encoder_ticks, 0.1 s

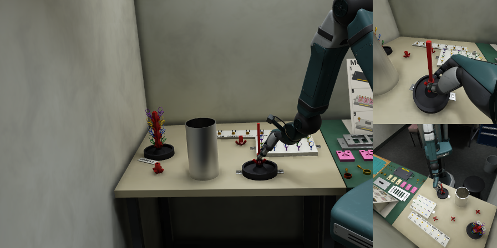R joints 7 27 135 -32 56, 571 -25 66, 45 45 -77, 67 -75 -4, 3, tips 15 34 124, 16 61 124, 7 44 65. Torso joints 577. Base. Camera -373 868 653, 79 -51 -34, -57 -82 -8
2126,2353,3579,1689,2683,3,15,34,124,16,61,124,7,44,65,577,0,0,2048

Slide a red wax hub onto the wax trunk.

2126,2359,3579,1683,2683,6,15,32,124,15,63,125,7,44,65,577,0,0,2048
